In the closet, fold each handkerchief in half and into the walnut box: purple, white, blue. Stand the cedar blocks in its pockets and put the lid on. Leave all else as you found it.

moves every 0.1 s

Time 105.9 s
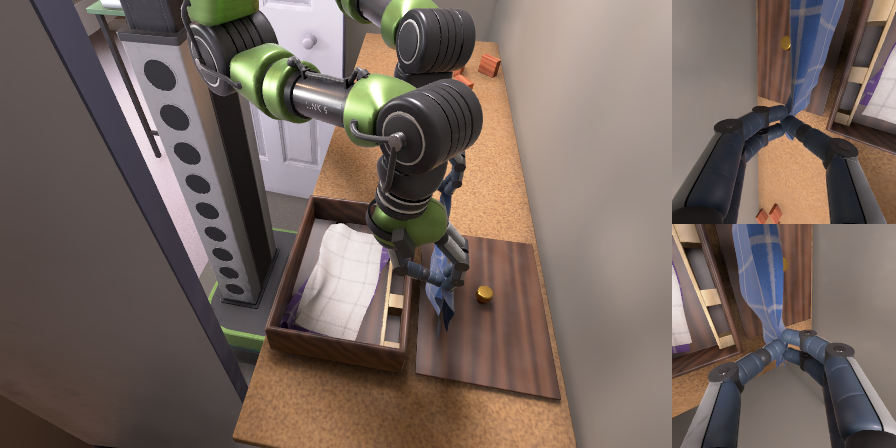C548 R539609327550586490584449483000t500492643i512506645m488505645e467561392 L548609373550586491416551516000t500507643i512495645m488495645e503545456

R501536501502500510500 L501537502502500510500
R491532503502500509500 L492533504501500509500
R481525505501500507500 L482526506501500507500
R474518506501500505500 L475520508501501506500
R470514507500500504500 L470515508
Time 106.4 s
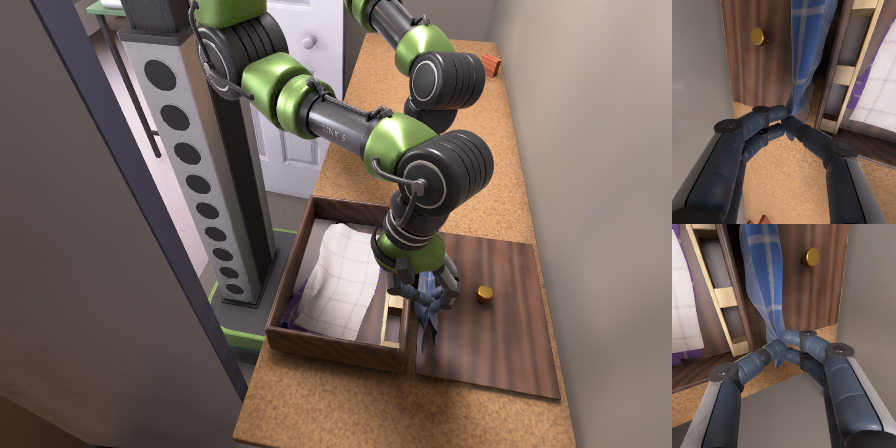C548 R535623327539592492590460482000t500492643i512506645m488505645e468561391 L545622374540591493410540518000t500506643i512495645m488495645e506542452

R468512508500500503500 L468513509500500504500
R469512507500500503500 L468513509500500503500
R469512507501500503500 L468514508501500504500
R469513507501500504500 L468515508501500504500i500508497
R469514507501500504500 L469515508501500504500
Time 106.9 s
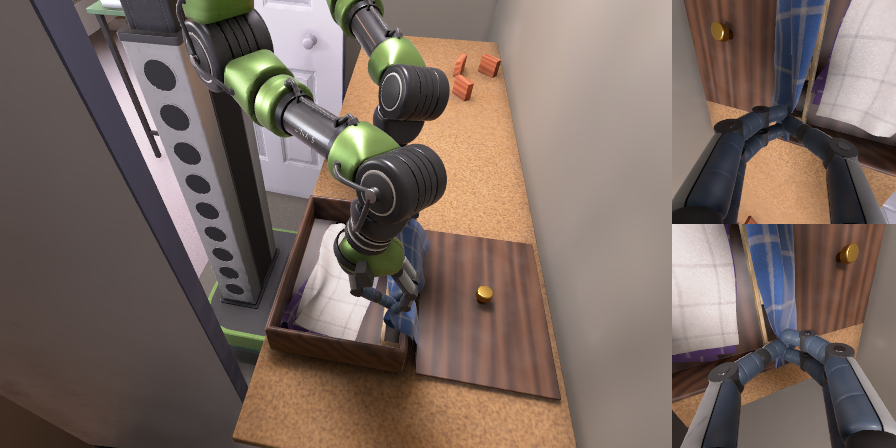C548 R522628330535593493592464482000t500492643i512506646m488505645e463561396 L532628376535593493408536518000t500506643i512495645m488495645e501545455

R469514507500500504500 L469514508501500504500
R470513507500500504500 L470514508501500504500
R471512507500500505500 L470513508501500505500
R473511507501501505500 L472512508501500505500
R474511506501500505500 L473511507501500505500
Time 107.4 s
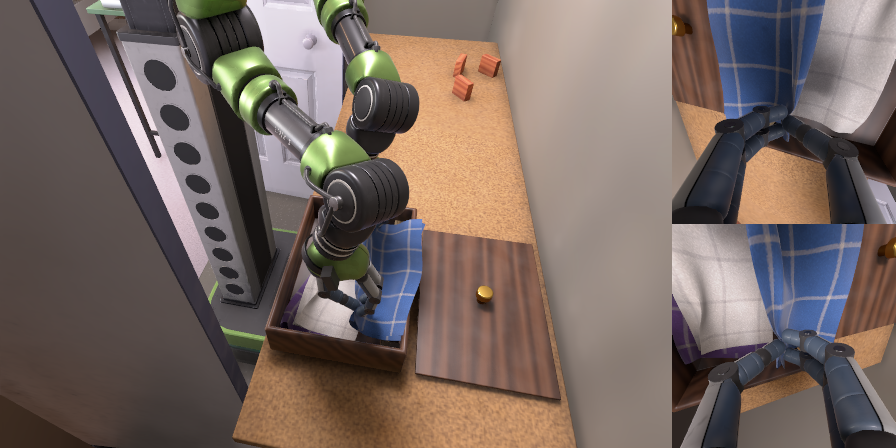C548 R510634332529595494594470481000t500492643i512506646m488505645e459561401 L519634379529595495406530518000t500507643i512495645m488495645e498547457

R475510506501500505500 L474511507501500505500
R476509505500500504500 L476510507500500505500
R478508505500500504500 L478508506500500504500
R480507505500500503500 L480507506500500503500
R482505505501500503500 L482505505501500503500
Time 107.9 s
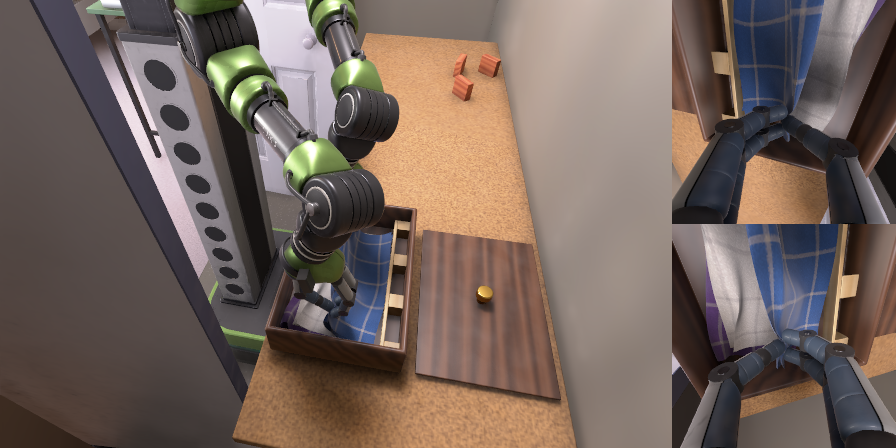C548 R500638334523597495595476481000t500492643i512506646m488505645e457561405 L509638381524597495405524519000t500507643i512495645m488495645e495548459

R484504504501500503500 L483505505501500503500
R486504503500500503500 L485504504501500503500
R488503503 L488504504
R491502502500500502500 L491502503500500502500
R494501502 L495501503
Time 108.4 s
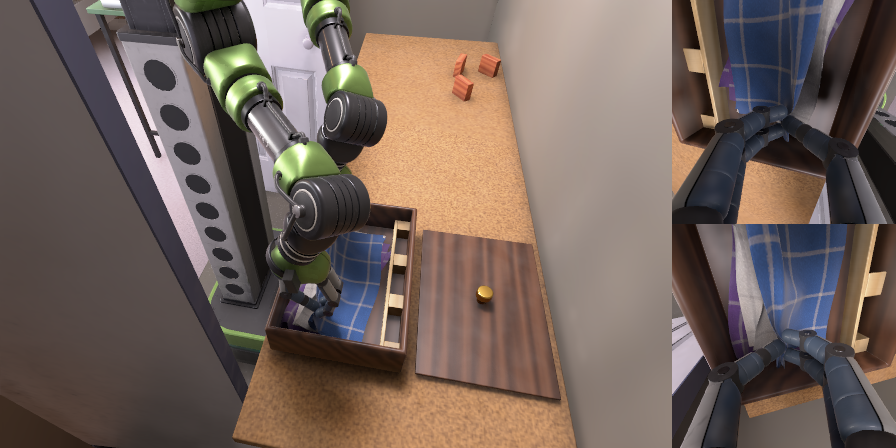C548 R495640335520598495596479481000t500492643i512506646m488505645e457560406 L504640382520598497404520519000t500507643i512495645m488495645e494549459

L497500502
hold
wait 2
R499499500501500499500t500506497i500494497m500495498 Lt500494497i500505497m500506497
Rt500496500i500504499m500505500 Lt500504500i500495500m500496500
Rt500485503i500516501m500517502 Lt500516502i500483501m500484501
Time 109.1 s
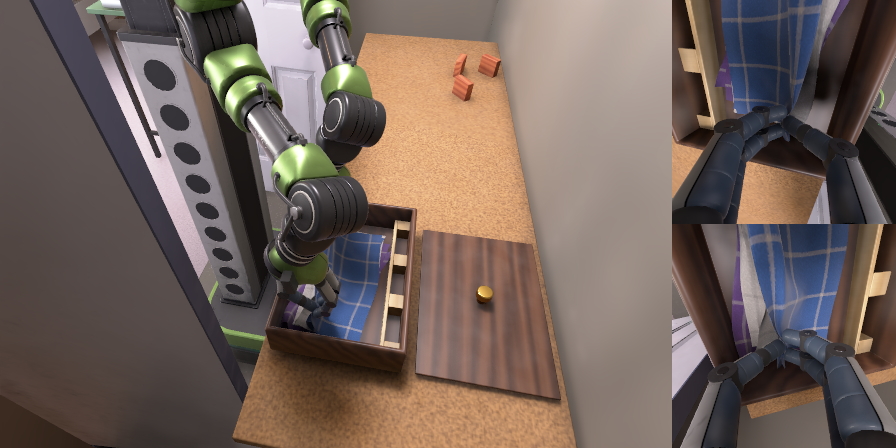C548 R494641336520598497596480481000t500492643i512507645m488506645e457561406 L503640382519598496404520519000t500507643i512494645m488494645e494549459

R500499501t500481503i500519501m500520502 Lt500520503i500480502m500480502
Lm500484501
hold
hold
hold
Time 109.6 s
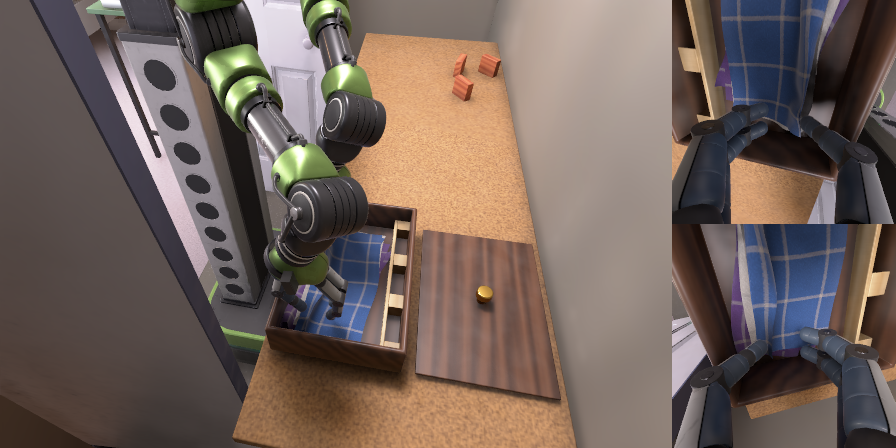C548 R494640335520598497596480481036t500473646i512526646m488526647e457561406 L503640382519598496404520519035t500527646i512475647m488474646e494549459

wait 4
R499499501
hold
hold
hold
R500497501499500499500 L501497501500500499500
R502493501499500498500 L503493501499500497500
R506486500498500495500 L506486500499500494500
R512478499498500491500 L511478499498500491500
R517471498498500489500 L516471497497500489500
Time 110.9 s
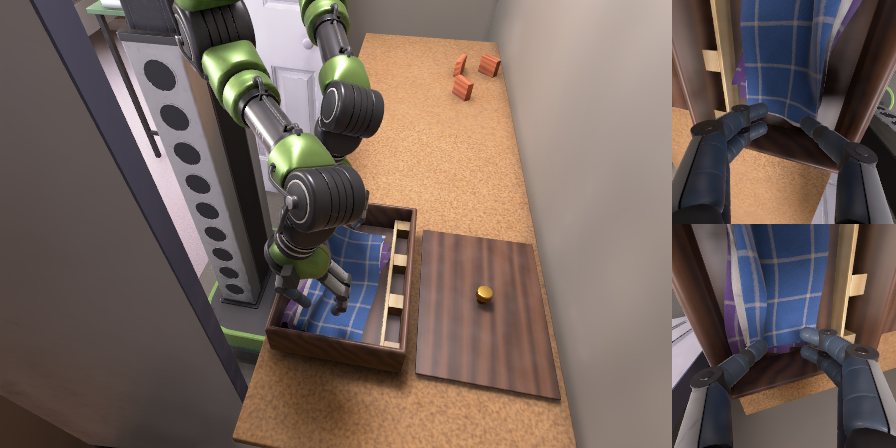C548 R497636335526596495594473481036t500473646i512526646m488526647e456560408 L506635382526596495405527518036t500527646i512474647m488474646e493550461

R521466496498500488500 L520466497497500489500
R520468496498500490500 L520468497498500490500
R517474497499500492500 L517474497499500492500
R511483499499499495500 L512483498
R506490500 L506491500500500497500
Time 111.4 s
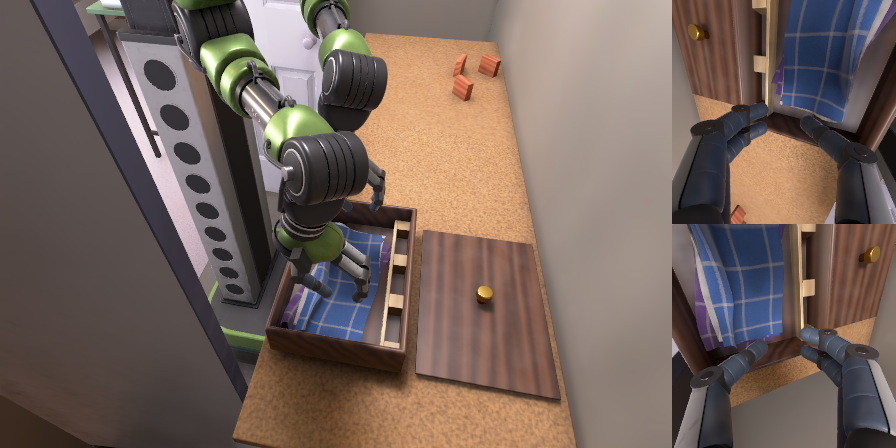C548 R504625333538592493591462482036t500473646i512526646m488526647e456560409 L514625380537593493409538518036t500527646i512474647m488474646e492552465

hold
L500498501
hold
R500499501
hold
hold
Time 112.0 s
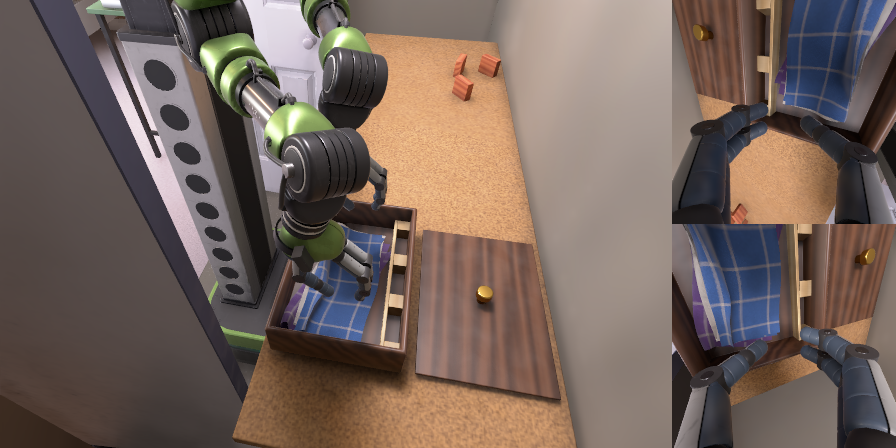C548 R505624333538592493591461482036t500473646i512526646m488526647e456560408 L514624380538592493410539518036t500527646i512474647m488474646e492552465

hold
hold
R499498502 L499499502
hold
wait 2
R498497494500501499500 L503499508499497500500t500504500i500496500m500496500
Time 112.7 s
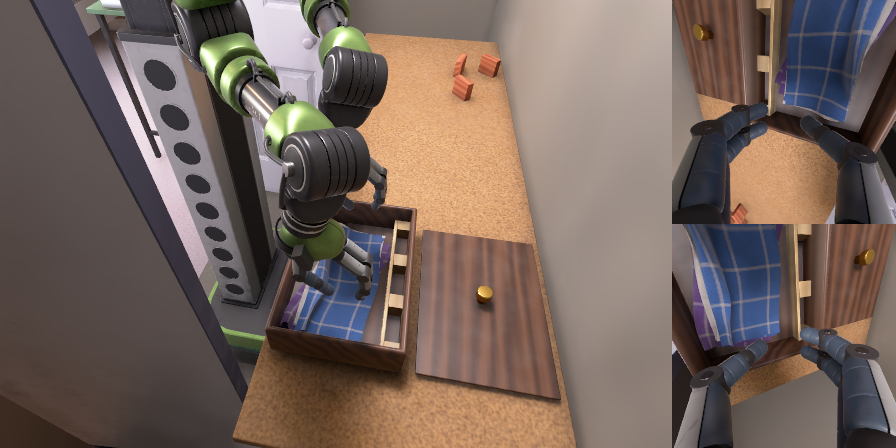C548 R505624333538592493591461482036t500473646i512526646m488526647e455560409 L514624380538592493410539518036t500527646i512474647m488474646e492552465

R497493485500501498500 L509499516498494500500t500512500i500487500m500488500
R495488472499501497500 L517500531496488501500t500519500i500480500m500481500
R494484464499500497500 L525500542495484502500m500484500
R494485465499500497500 L530501552494480502500
R496487472499500497500 L534500556494478502500
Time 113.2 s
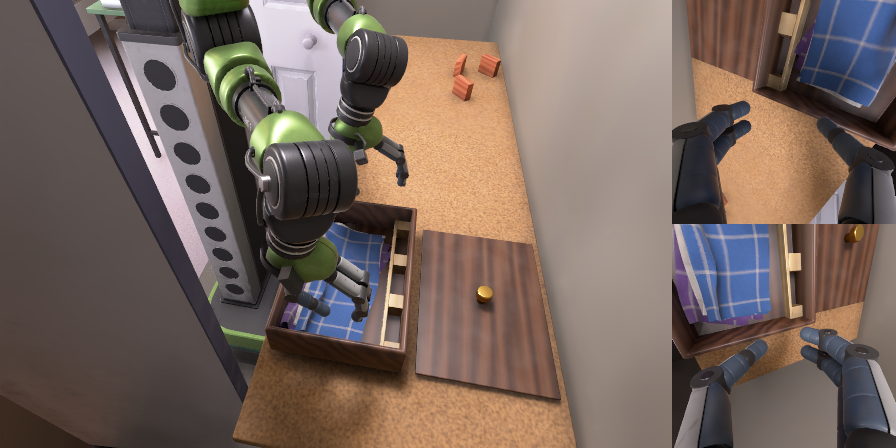C548 R503619321542590492589457482036t500473646i512526646m488526647e460561402 L523624395537593495407537497074t500546646i512455647m488455647e493557478

R497492483 L535500559494477502500
L535500560494476502500t500501500
L535500560494476501500
L535500559494476501500
L535500559495476501500
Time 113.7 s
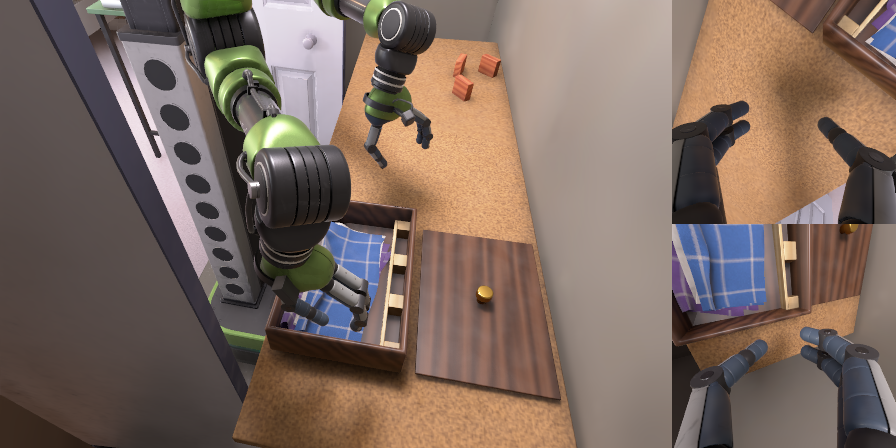C548 R503618318543590492588456482036t500473646i512526646m488526647e461561399 L538624420535594499413532462076t500547646i512454647m488454646e488561498

L535501559495476500500
L535501559495476500500
L535500559494477500500
L535500559494477500500
L535500560495476499500
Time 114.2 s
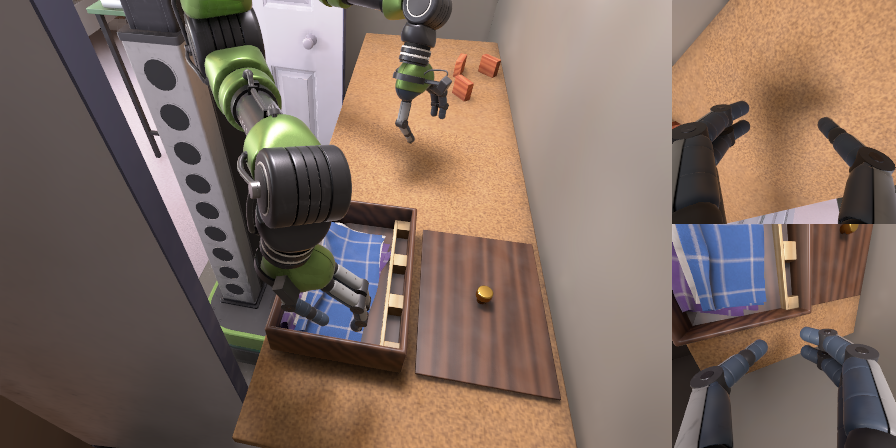C548 R503618318543590492588456482036t500473646i512526646m488526647e462561399 L553625444533594502431526432076t500547646i512454647m488454646e480561509

L534501560496476499500
L535501559496476499500
L535501559495476499500
L536500559495476499500
L536500559496476498500
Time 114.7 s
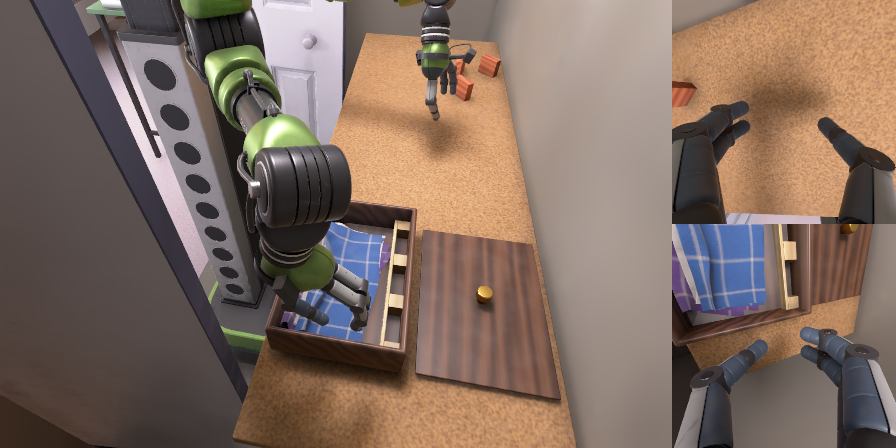C548 R503618318543590492588456482036t500473646i512526646m488526647e462561399 L568625469532595507459520411076t500547646i512454647m488454646e475561508

L536500559496476498500
L536500559496476498500
L535500559496476498500
L536500559496476498500
L536501559496476498500
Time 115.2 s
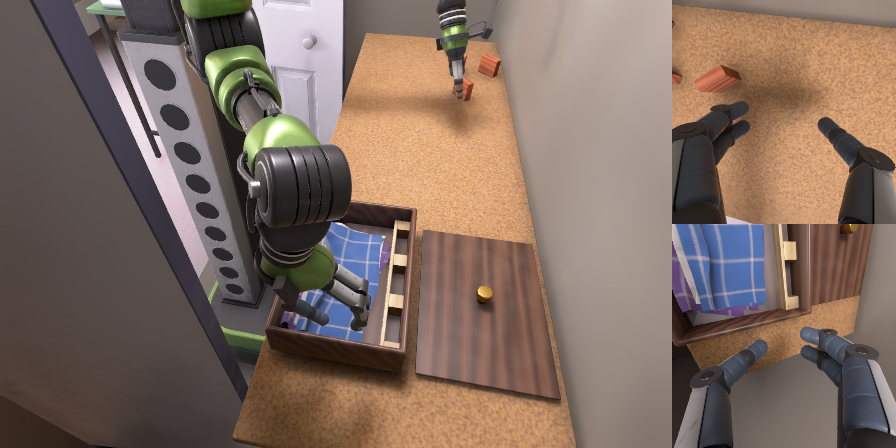C548 R503618318543590492588456482036t500473646i512526646m488526647e462561399 L583625494531595511493514401076t500547646i512454647m488454646e480561505

L536501559496476498500
L536500559496476498500
L536500559496476497500
L536500559497476497500
L535500559497476497500
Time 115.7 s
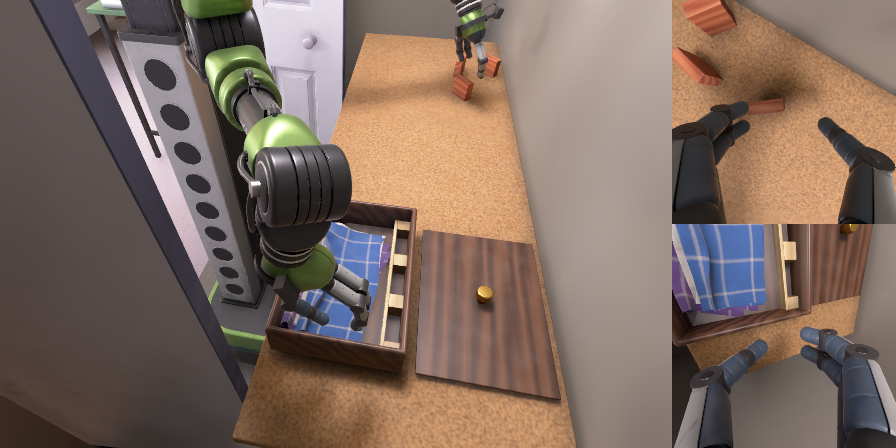C548 R503618318543590492588456482036t500473646i512526646m488526647e461561399 L598626519529595515528507404076t500547646i512454647m488454646e492561507

L535500559497476497500
L535500559496476497500
L535500558496476496500
L535499558496476496500
L534500558497476496500
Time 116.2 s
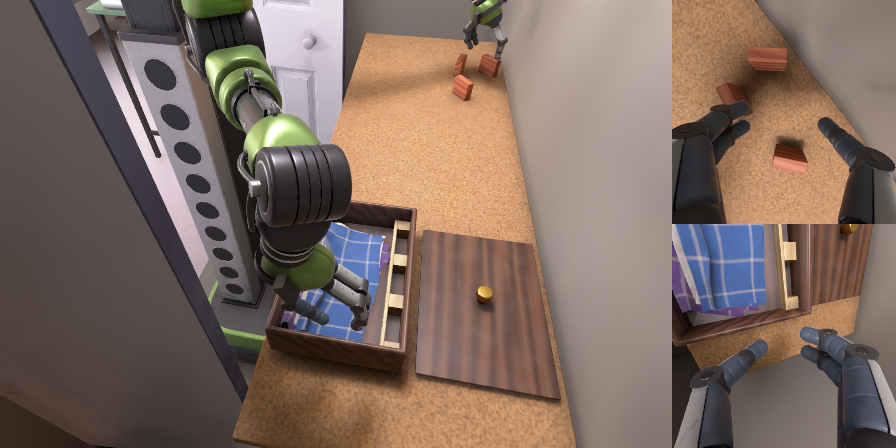C548 R503618318543590492588456482036t500473646i512526646m488526647e461561399 L613626544527594519559500420076t500547646i512454647m488454646e508558514

L532503553497478496500
L527508545498481497500
L519514533499487497500
L511518520500492498500
L505516510500496499500
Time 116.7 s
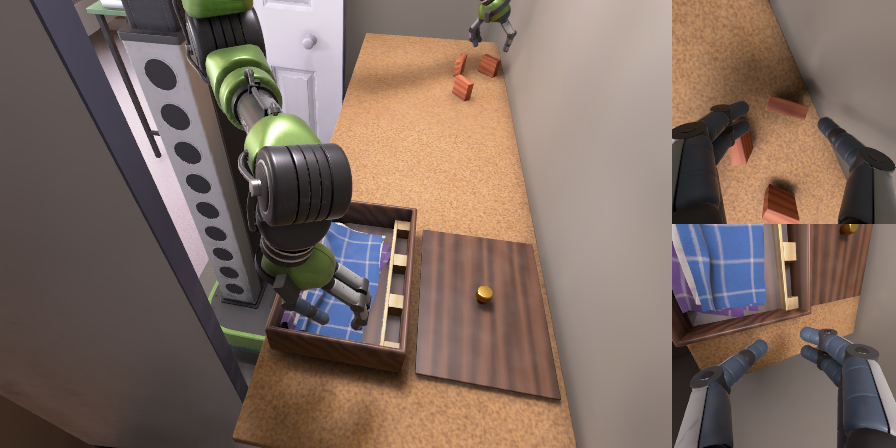C548 R503617318543590492588456482036t500473646i512526646m488526647e461561399 L622632560526594522575495435076t500547646i512454647m488454646e521552523

L502511503
hold
L499502499
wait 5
R499500499 L499499499
hold
hold
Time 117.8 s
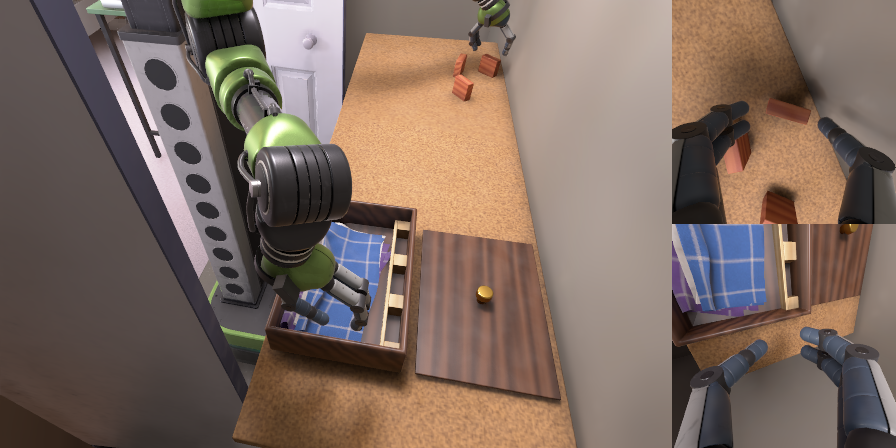C548 R503618318543590492588456482036t500473646i512526646m488526647e462561399 L623634560525594523576495435076t500547646i512454647m488454646e523551524

hold
L500500500m500501500
L500502499500501500500t500496500i500503500m500504500
L502505499500502500500t500498500i500502500m500502500
L502509498500503500500t500494500i500504500m500505500
L503513499500503499500t500501500i500501500m500499500
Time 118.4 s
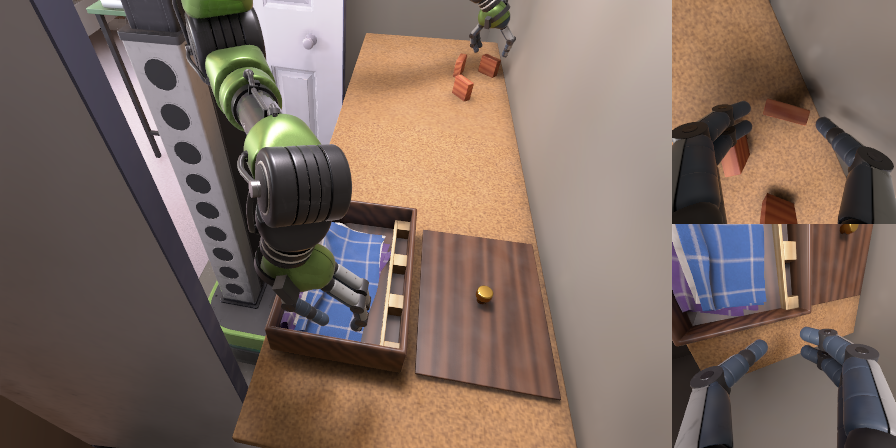C548 R503618318543590492588456482036t500473646i512526646m488526647e462561399 L624635560526594522575495434070t500544646i512456647m488457646e524550524

R499500500 L502516499500503499500t500501500m500499500
L501515500i500499500
L500513500
L499509500
L499505499
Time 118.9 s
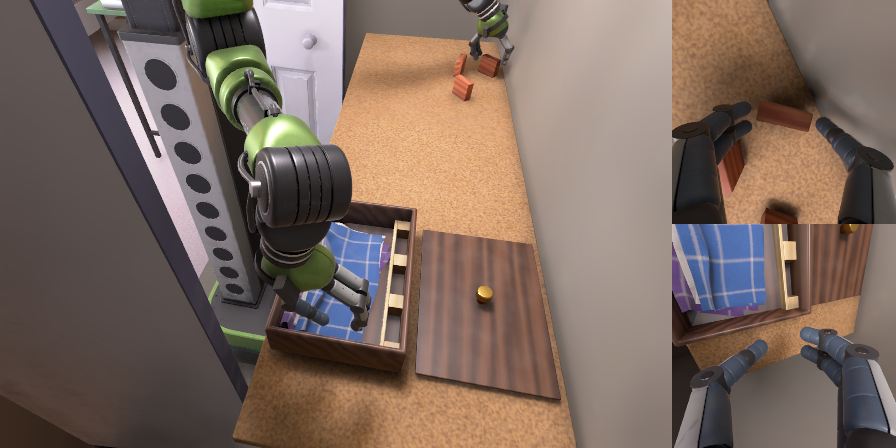C548 R503618318543590492588456482036t500473646i512526646m488526647e462561399 L625642560527594522573495432071t500545646i512456647m488457646e529547527

hold
L499500500
hold
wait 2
Lt500496500i500504500m500504500
Lt500489500i500511500m500510500
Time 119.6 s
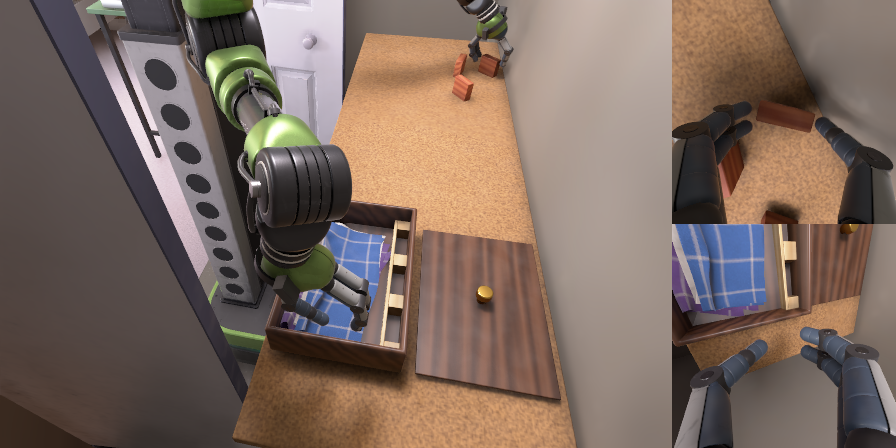C548 R503618318543590492588456482036t500473646i512526646m488526647e462561399 L624643560527594522573495432067t500543646i512458647m488458646e530547527

Lt500496500i500503500m500504500
Lt500498500i500502500m500502500
Lt500498500i500502500m500501500
Lt500491499i500508499m500507500
Lt500485497i500512498m500511499
Lt500483496i500514497m500512498
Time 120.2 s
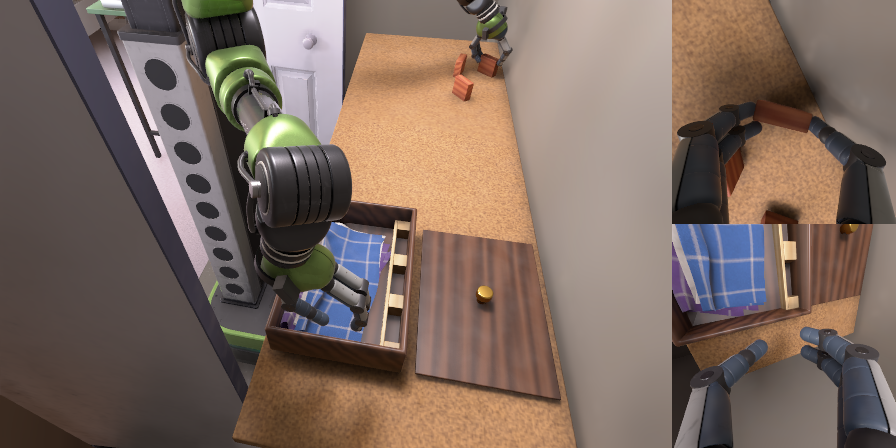C548 R503618318543590492588456482036t500473646i512526646m488526647e462561399 L624643560527594522573495432050t500534645i512462647m488470646e530547527

L499498499t500487497
L499495500t500489498i500515498
L498490500t500494500i500513499m500499501
L495479501t500496500i500511499m500496501
L491469501t500498500i500510499m500495501
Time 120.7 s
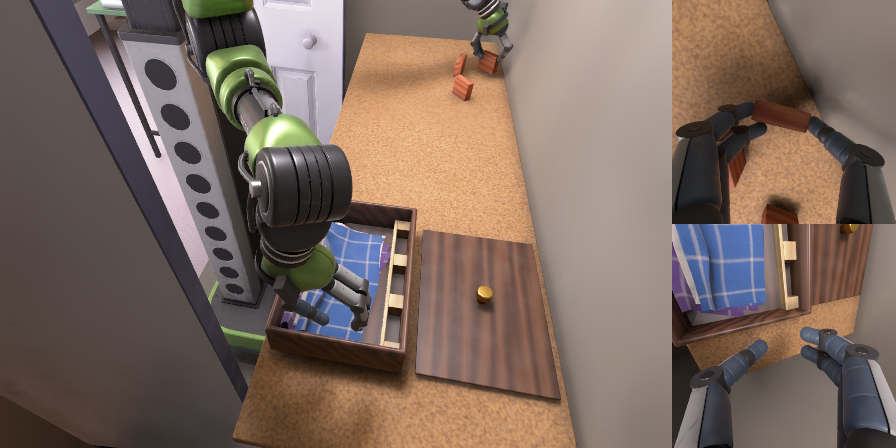C548 R503618318543590492588456482036t500473646i512526646m488526647e462561399 L624639560527594522573495432049t500533645i512461647m488473646e527548526

L487460499500501500500t500498500i500508499m500495501
L484456495t500498500
L480461484500503501500
L476471471500504501500t500496499i500509499
L473483456499506501500t500495499i500510499m500501500
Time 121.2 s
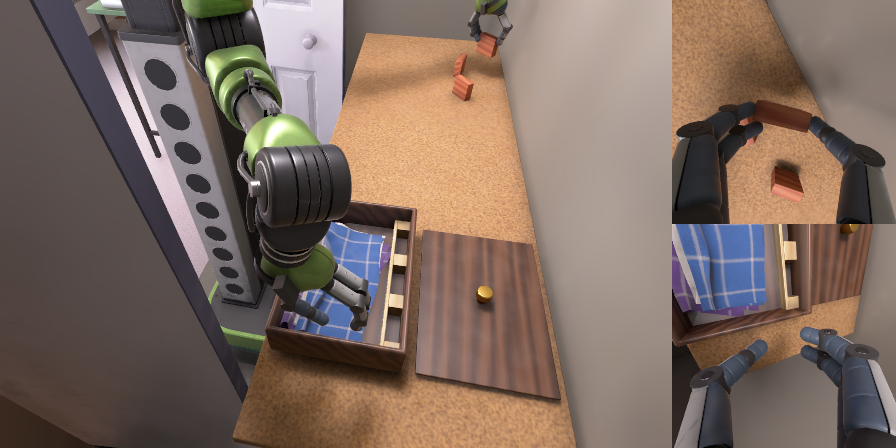C548 R503618318543590492588456482036t500473646i512526646m488526647e462561399 L616623554527594521571495429052t500535645i512463647m488469646e514555519

L471491446499507501500t500494499
L469496440499508501500
L468498438500508501500i500509499
L468499437500508501500i500508499
L468498438499508501500t500495499
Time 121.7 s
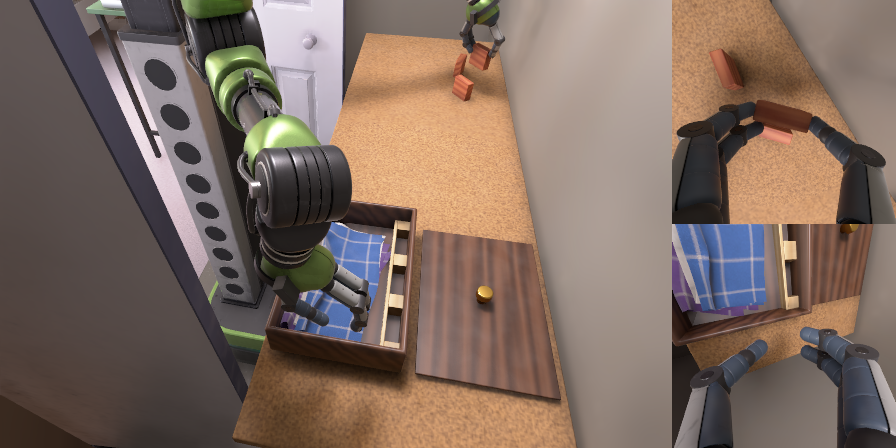C548 R503618318543590492588456482036t500473646i512526646m488526647e462561399 L604622528528594517562496422051t500535645i512463647m488470646e497560509

L468498438499509501500
L468498438499509500500
L468499438499509500500
L468499438499508500500
L468499438499508500500
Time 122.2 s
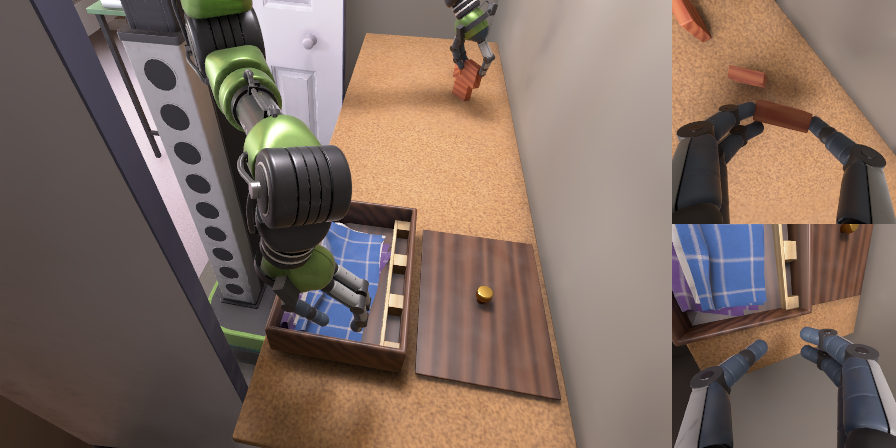C548 R503618318543590492588456482036t500473646i512526646m488526647e462561399 L591621502529595513552496415051t500535645i512463647m488470646e481561505

L468498438499508501500
L468498438499509501500
L469498438499509500500
L469499438499509500500
L468499438499509500500
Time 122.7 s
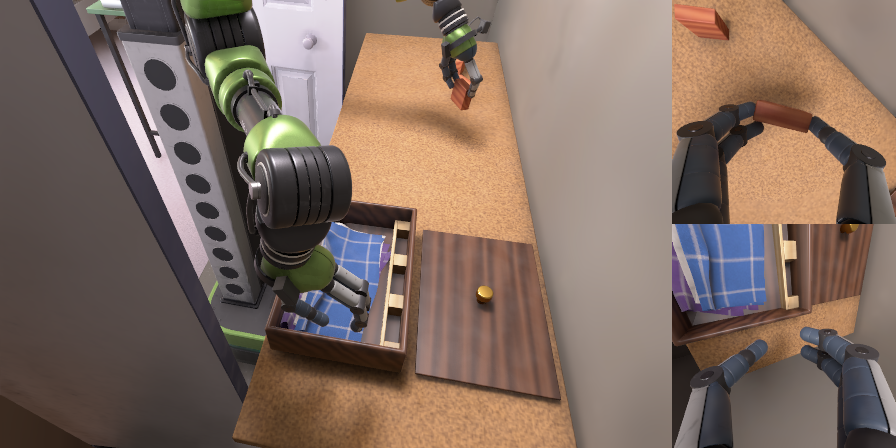C548 R503618318543590492588456482036t500473646i512526646m488526647e462561399 L579621475530595510541496409051t500535645i512463647m488470646e472560508

L468498438499509500500
L468498438499508500500
L468498439499508500500
L468498438499508500500
L468498438498509500500
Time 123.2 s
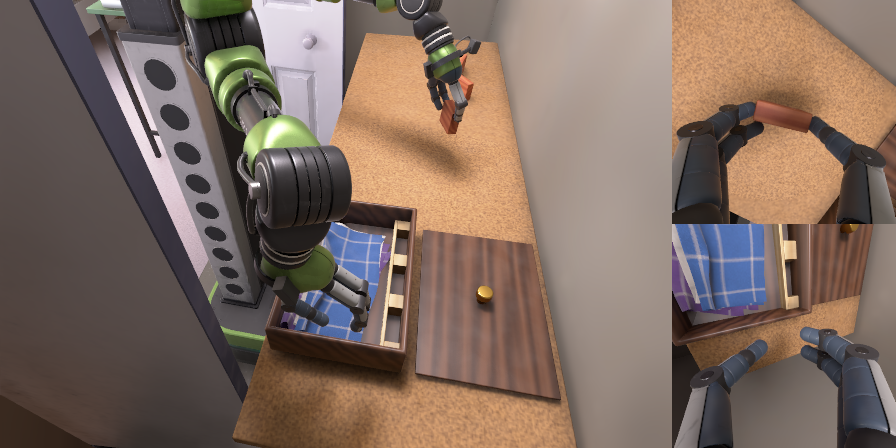C548 R503618318543590492588456482036t500473646i512526646m488526647e462561399 L566620448532595506530496405051t500535645i512463647m488470646e473560513

L468499438499509500500
L468499438499509500500
L469498437499509500500
L468498438499509500500
L468498438499508500500
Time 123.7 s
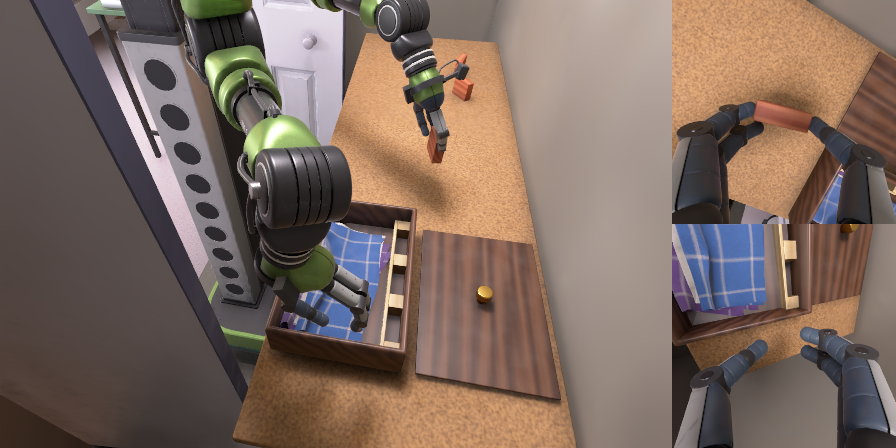C548 R503618318543590492588456482036t500473646i512526646m488526647e462561399 L553620422533595501518495402051t500535645i512463647m488470646e481561510

L468498438499508500500
L468498438499508500500
L468498438499509500500
L468498439499509500500
L469498439499509499500
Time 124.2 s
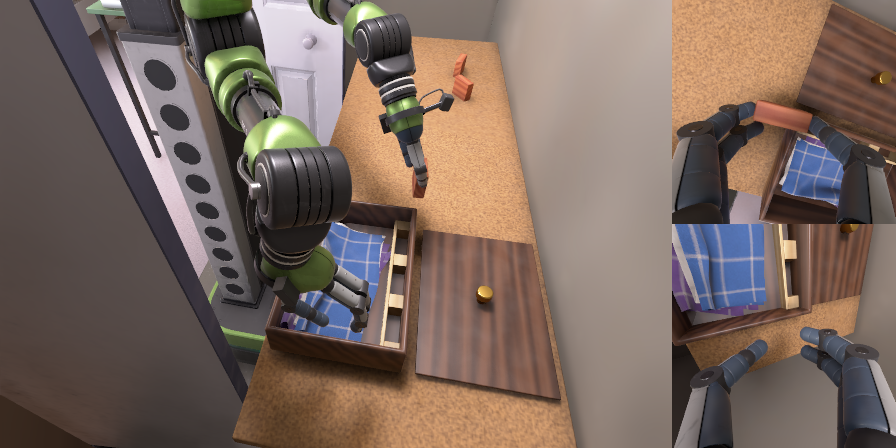C548 R503618318543590492588456482036t500473646i512526646m488526647e462561399 L540620395533594497506495400051t500535645i512463647m488470646e488561496

L469499441499508499500
L473504449500507499500
L479510460500506500500
L487517475
L493520487
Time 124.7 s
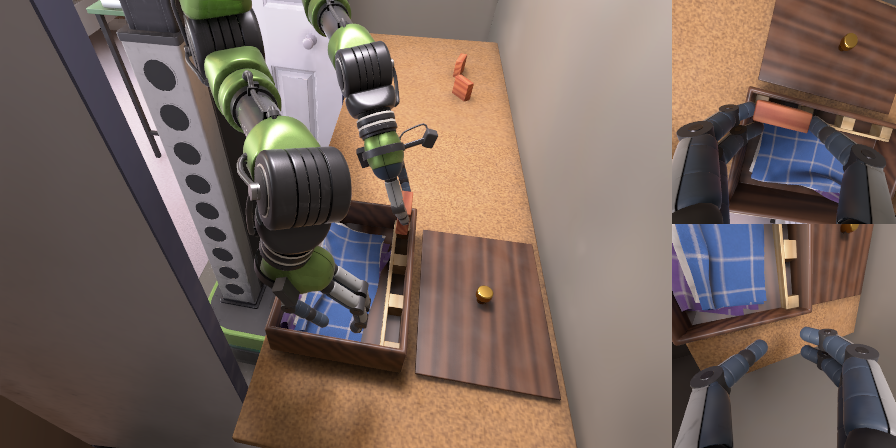C548 R503618317543590492588456482036t500473646i512526646m488526647e462561399 L531624376534594495497496400051t500535645i512463647m488470646e491558480

L497517496
L499511500
hold
L500502501
hold
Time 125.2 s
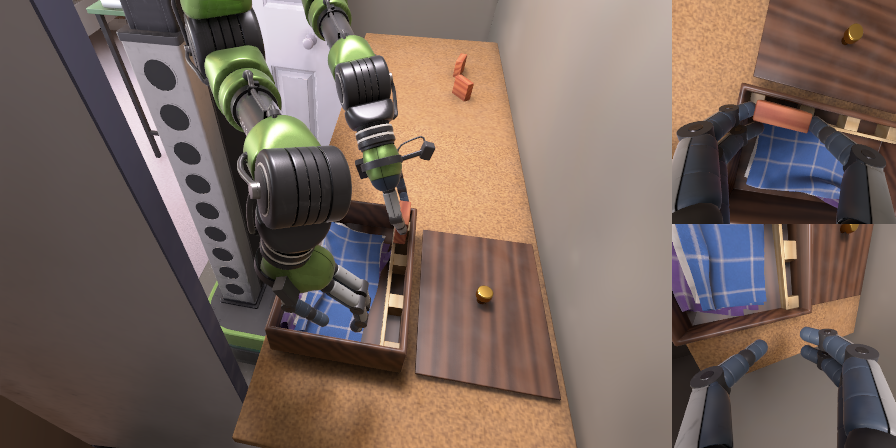C548 R503618318543590492588456482036t500473646i512526646m488526647e462561399 L531628375534594494497495400051t500535645i512463647m488470646e492557478

hold
hold
R499499501
hold
L499500503
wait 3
L501500501
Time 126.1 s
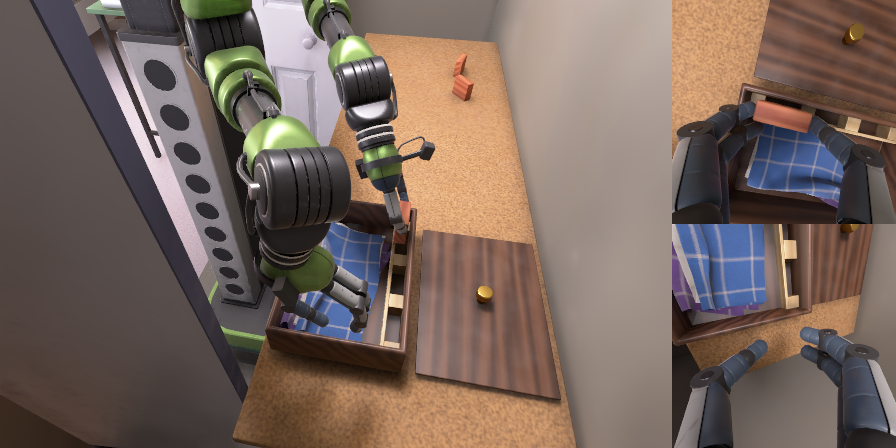C548 R503618318543590492588456482036t500473646i512526646m488526647e462561399 L531628376534594494497495400051t500535645i512463647m488470646e492557478

L502502500499499500500
L503506499
L503509499499498499500
L503512499
L502513500
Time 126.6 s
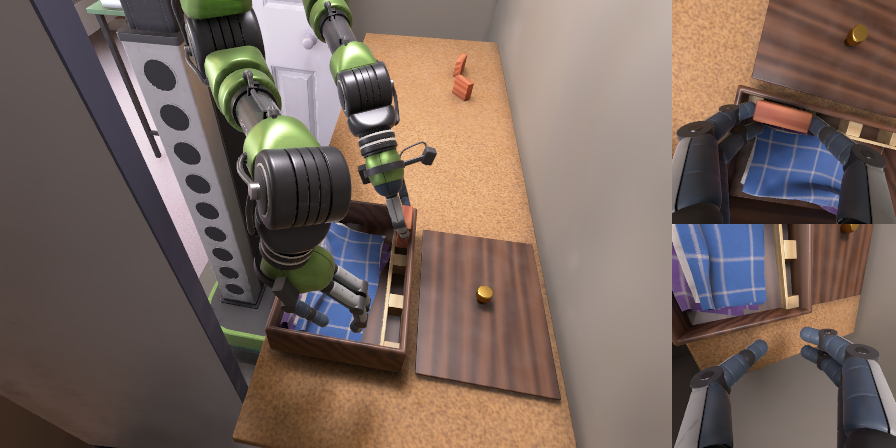C548 R503618318543590492588456482036t500473646i512526646m488526647e462561399 L533631375534594494499494400051t500535645i512463647m488470646e492557477

L501516500500499500500
L500518501
L500518501
L499516501
L499512502
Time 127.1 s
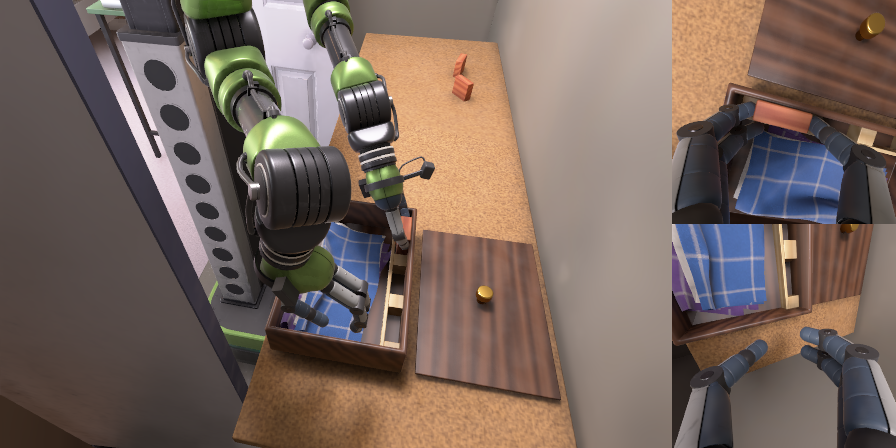C548 R503618318543590492588456482036t500473646i512526646m488526647e462561399 L533638375534594495500494400051t500535645i512463647m488470646e493555473

L499508501
L499504501i500509499
L499503502i500508499
hold
hold
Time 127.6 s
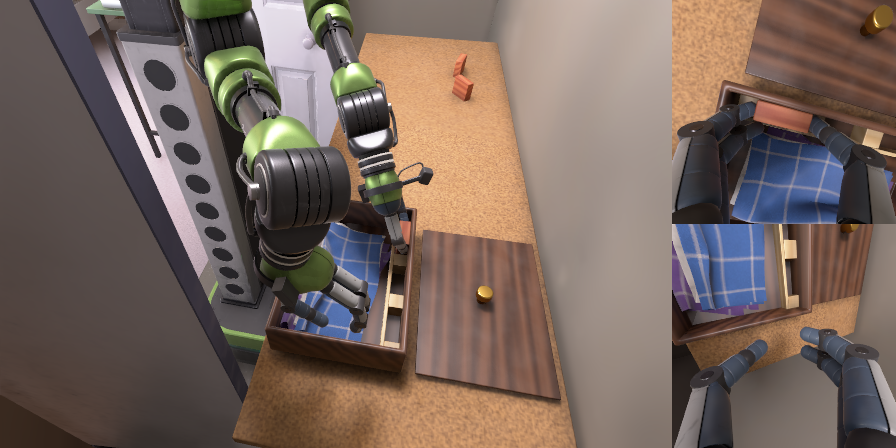C548 R503618317543590492588456482036t500473646i512526646m488526647e462561399 L533640375534594495499495400051t500535645i512463647m488470646e493555472

hold
Lt500497500i500504500
Lt500499500i500499500
L500500502t500501500i500498500m500498500
Lt500503500i500497500m500497500
Lt500503500i500495500m500495500
hold
Lm500498500
Li500494500
